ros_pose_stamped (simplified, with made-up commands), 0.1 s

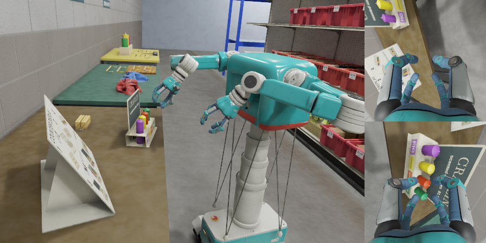R 535 -40 172, 58 -9 -81, 48 -77 43, 43, tips 0 -28 123, 28 0 123, 0 28 123, -28 0 123. L 431 283 181, 51 -37 -77, -86 -27 -44, 44, tips 0 29 123, 28 0 123, 0 -28 123, -29 0 123. Base. Camera 830 1112 523, -32 -88 -35, -95 32 5
right_pose: {position: {x: 0.5348, y: -0.0402, z: 0.1722}, orientation: {x: 0.899, y: 0.310, z: 0.275, w: 0.143}}
right_gripper: {position: 0.0428}
right_thumb: {thumb_x: 0.0000, thumb_y: -0.0283, thumb_z: 0.1229}
right_index: {index_x: 0.0280, index_y: 0.0000, index_z: 0.1226}
right_middle: {middle_x: 0.0000, middle_y: 0.0278, middle_z: 0.1227}
right_ring: {ring_x: -0.0280, ring_y: 0.0000, ring_z: 0.1228}
left_pose: {position: {x: 0.4314, y: 0.2831, z: 0.1810}, orientation: {x: -0.722, y: 0.605, z: -0.335, w: 0.025}}
left_gripper: {position: 0.0436}
left_thumb: {thumb_x: 0.0000, thumb_y: 0.0288, thumb_z: 0.1234}
left_index: {index_x: 0.0278, index_y: 0.0000, index_z: 0.1227}
left_middle: {middle_x: 0.0000, middle_y: -0.0282, middle_z: 0.1227}
left_ring: {ring_x: -0.0287, ring_y: 0.0000, ring_z: 0.1232}
base: {forward: 0.0000, left: 0.0000, turn_left: 0.000}

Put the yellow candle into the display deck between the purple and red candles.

right_pose: {position: {x: 0.4990, y: -0.0530, z: 0.1863}, orientation: {x: 0.899, y: 0.309, z: 0.273, w: 0.144}}
right_gripper: {position: 0.0432}
right_thumb: {thumb_x: 0.0000, thumb_y: -0.0281, thumb_z: 0.1226}
right_index: {index_x: 0.0288, index_y: 0.0000, index_z: 0.1235}
right_middle: {middle_x: 0.0000, middle_y: 0.0280, middle_z: 0.1226}
right_ring: {ring_x: -0.0289, ring_y: 0.0000, ring_z: 0.1228}
left_pose: {position: {x: 0.4313, y: 0.2830, z: 0.1810}, orientation: {x: -0.722, y: 0.605, z: -0.334, w: 0.025}}
left_gripper: {position: 0.0433}
left_thumb: {thumb_x: 0.0000, thumb_y: 0.0279, thumb_z: 0.1228}
left_index: {index_x: 0.0282, index_y: 0.0000, index_z: 0.1227}
left_middle: {middle_x: 0.0000, middle_y: -0.0279, middle_z: 0.1228}
left_ring: {ring_x: -0.0283, ring_y: 0.0000, ring_z: 0.1227}
base: {forward: 0.0002, left: 0.0000, turn_left: 0.000}
